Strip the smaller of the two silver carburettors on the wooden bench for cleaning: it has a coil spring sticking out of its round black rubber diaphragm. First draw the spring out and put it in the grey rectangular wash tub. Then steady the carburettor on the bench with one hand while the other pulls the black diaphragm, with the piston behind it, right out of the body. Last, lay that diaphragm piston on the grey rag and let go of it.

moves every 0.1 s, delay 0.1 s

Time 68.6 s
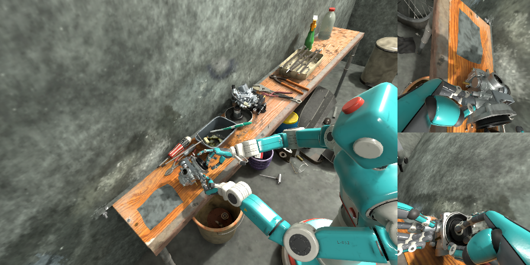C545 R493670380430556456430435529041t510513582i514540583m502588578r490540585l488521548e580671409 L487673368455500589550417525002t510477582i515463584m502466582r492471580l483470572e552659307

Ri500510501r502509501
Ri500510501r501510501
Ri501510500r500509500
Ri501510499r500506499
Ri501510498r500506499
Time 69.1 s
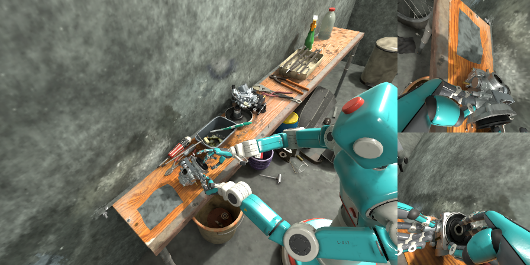C545 R493670380430556456430435529050t510514582i514555585m502591576r492553586l488521548e580671409 L487673368455500589550417525002t510477582i515463584m502466582r492471580l483470572e552659307

Ri500510498r500508499
Ri500510497r499509499
Ri500510497r499508498
Ri501509496r499506498
Ri501508496r500506498
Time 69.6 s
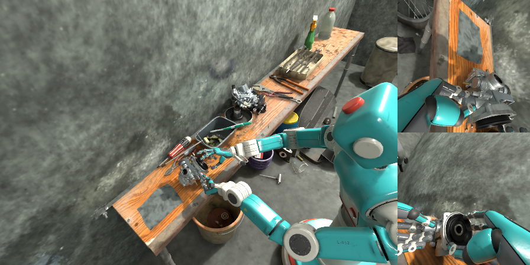C545 R493670380430556456430435529058t510514582i515572581m502591576r491564584l488521548e580671409 L487673368455500589550417525002t510477582i515463584m502466582r492471580l483470572e552659307

Ri500505497m500501499r501504498
Ri500504498r500507497
Ri500504497r499508497
Ri501504498r499509496
Ri501504497r499508496
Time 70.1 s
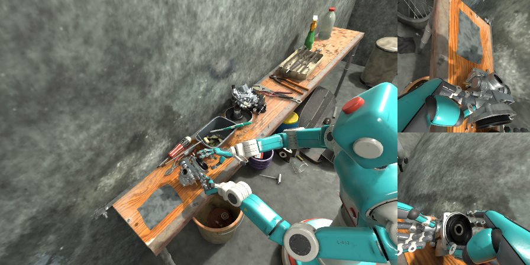C545 R493670380430556456430435529062t510514582i515579578m502592575r491574580l488521548e580671409 L487673368455500589550417525002t510477582i515463584m502466582r492471580l483470572e552659307

Rr499506496
Ri500504497r499506496
Rr499506496
hold
Ri500504497r500502498
